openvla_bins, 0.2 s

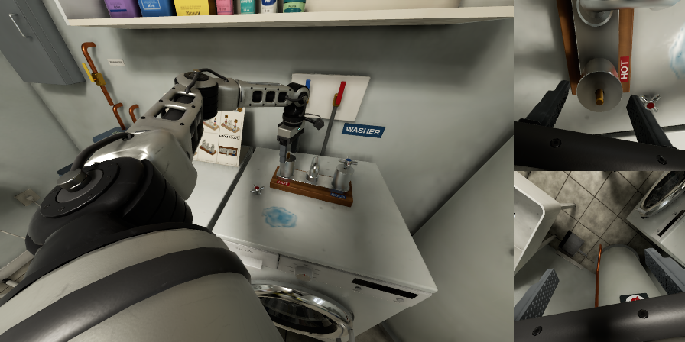R 439 138 -89, 0 79 61, -58 -50 64, 110. L 117 -62 639, 0 79 61, -59 49 -64, 74. Base. Head 55 38. Camera 475, 0 -79 -61

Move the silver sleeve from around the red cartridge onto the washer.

128 128 128 128 128 128 255 128 142 139 128 128 128 171 128 128 128 128 128
